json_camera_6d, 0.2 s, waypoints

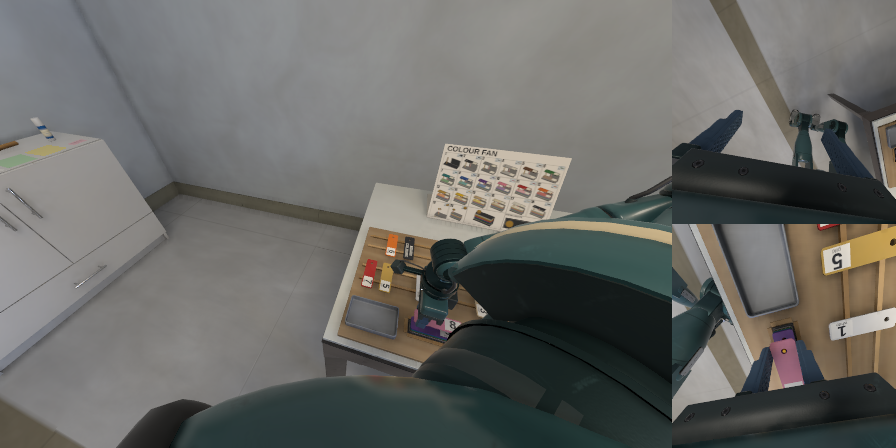R 208 222 545, 0 75 66, 32 -62 71, 34. L -493 138 165, 0 75 66, 82 -37 43, 110. Base. Head -35 41. Camera 612, 0 -75 -66
{"right": {"position": [0.208, 0.222, 0.545], "rotation": [-0.947, -0.212, 0.243, 0.322, -0.625, 0.711], "gripper": 0.034}, "left": {"position": [-0.493, 0.138, 0.165], "rotation": [-0.566, -0.543, 0.620, 0.824, -0.374, 0.426], "gripper": 0.110}, "base": [0.000, 0.000, 0.000], "head": [-0.602, 0.720]}

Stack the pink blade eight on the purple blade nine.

{"right": {"position": [0.208, 0.230, 0.553], "rotation": [-0.947, -0.211, 0.242, 0.321, -0.626, 0.711], "gripper": 0.031}, "left": {"position": [-0.493, 0.138, 0.165], "rotation": [-0.566, -0.543, 0.620, 0.824, -0.374, 0.426], "gripper": 0.110}, "base": [0.000, 0.000, 0.000], "head": [-0.601, 0.720]}
